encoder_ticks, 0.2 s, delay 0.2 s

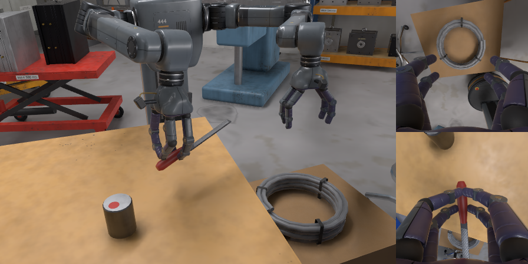R joints 105 20 -118 39 -73 83 2, 833 -215 835, 12 -13 -98, -97 -25 -9, 0, tips 22 -6 171, 22 8 172, -22 19 176, -22 -17 176. L joints 92 49 -91 91 89 -88 122, 726 274 793, 7 0 -100, -16 -99 -1, 114, tips 22 70 177, 22 -64 176, -22 -64 176, -22 64 176. Torso joints 429. Camera 1567 -372 1276, -85 27 -46, 33 94 -4
3242,2274,710,2493,1216,2989,2071,0,22,-6,171,22,8,172,-22,19,176,-22,-17,176,3095,2608,1017,3079,3057,1048,3435,114,22,70,177,22,-64,176,-22,-64,176,-22,64,176,429

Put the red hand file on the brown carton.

3241,2271,708,2492,1213,2992,2073,10,22,-15,174,22,14,175,-22,14,174,-22,-13,175,3094,2609,1017,3080,3057,1049,3436,110,22,65,176,22,-65,176,-22,-65,176,-22,65,176,429
